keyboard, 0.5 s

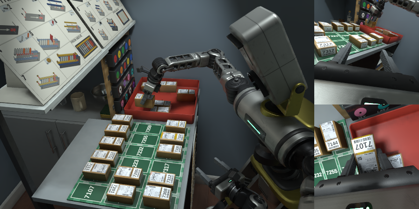R -95 675 1096, -41 90 10, 25 0 97, 51. L 153 704 659, -54 0 84, 84 0 54, 76. Base. Camera 783, -3 54 84, 100 5 0

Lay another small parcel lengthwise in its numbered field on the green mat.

R> a44 f2 s107 q1 x5
